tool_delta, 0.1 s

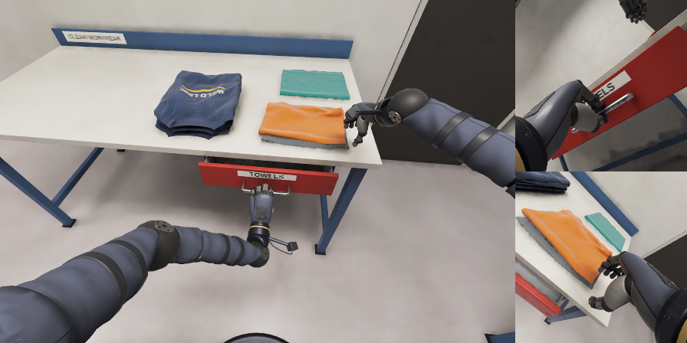R 282 457 553, -1 99 15, -9 -15 99, 55, tips 15 12 125, 21 82 125, 4 82 126, -13 82 121, -27 85 110. L 38 656 488, 10 42 90, -5 91 -42, 0, tips 15 -35 124, 21 -49 125, 5 -50 123, -13 -50 122, -28 -51 110. Base. Head 6 49. Camera 1358, 0 75 66, 100 0 0

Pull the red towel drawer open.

R500499499500500500501t500500500i500499500m500500500r500499500l500499500 L501508480500500499500t503470487i498517492m500503498r501505498l501503499 E500500
